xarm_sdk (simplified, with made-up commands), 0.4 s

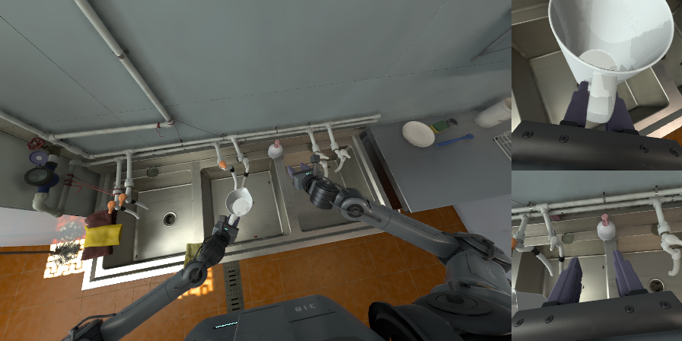R 443 -219 1202, 72 6 -70, 9 -100 0, 45. L 308 76 1030, 56 -35 -76, -53 -85 0, 26. Base. Head -10 69. Camera 215 -10 1848, 36 -6 -93, -18 -98 0
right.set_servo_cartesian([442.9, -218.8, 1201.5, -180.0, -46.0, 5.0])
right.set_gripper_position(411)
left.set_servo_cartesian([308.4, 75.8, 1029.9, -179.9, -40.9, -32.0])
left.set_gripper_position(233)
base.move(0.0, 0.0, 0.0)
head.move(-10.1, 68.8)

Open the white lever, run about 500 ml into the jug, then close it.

right.set_servo_cartesian([442.9, -218.8, 1191.5, -180.0, -46.0, 5.0])
left.set_servo_cartesian([308.4, 75.9, 1019.6, -179.9, -41.1, -32.0])
left.set_gripper_position(1)
base.move(0.0, 0.2, 0.0)
